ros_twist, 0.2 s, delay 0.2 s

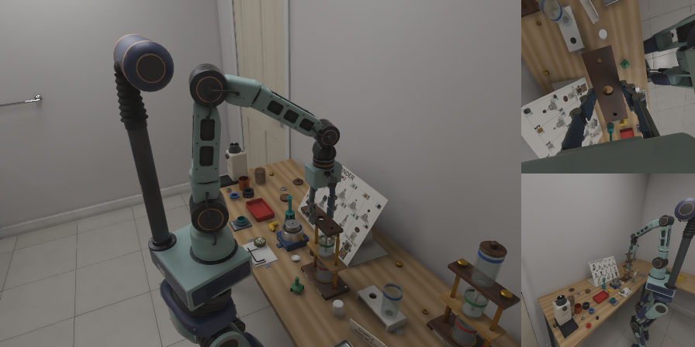R 344 -154 1077, 0 1 -100, -97 25 0, 55. Base. Camera -363 -781 1737, 53 70 -47, 78 -62 -5

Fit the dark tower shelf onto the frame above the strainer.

twist: {linear: {x: 0.028, y: -0.008, z: -0.062}, angular: {x: 0.00, y: 0.00, z: 0.00}}
gripper: {position: 0.044}
cmd_vel: {linear: {x: 0.000, y: 0.000}, angular: {z: 0.00}}
